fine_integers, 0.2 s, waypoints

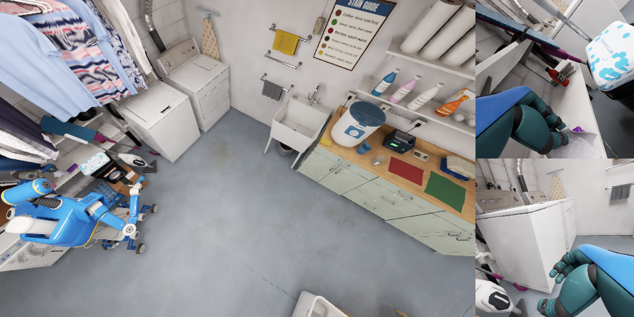R 421 -323 788, 36 68 -64, 89 -46 0, 40, tips 15 19 124, 21 74 125, 4 74 125. L 414 537 835, 21 14 -97, -98 10 -20, 0, tips 15 -31 125, 22 -46 124, 3 -46 126. Base. Camera -84 -1390 2350, 48 4 -88, 10 -100 1
42059,-32328,78805,-21438,-12959,-10040,4013,1500,1916,12412,2106,7445,12525,414,7412,12527,41421,53665,83465,-19511,21324,-551,0,1476,-3111,12481,2210,-4571,12404,327,-4640,12557,0,0,0

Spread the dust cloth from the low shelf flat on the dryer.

42084,-32287,78792,-21445,-12962,-10030,4012,1538,1875,12395,2103,7468,12528,418,7444,12598,42829,51259,85448,-19688,20665,-1160,0,1764,-5467,11676,1912,-3432,11865,449,-4021,12218,-2,-19,1
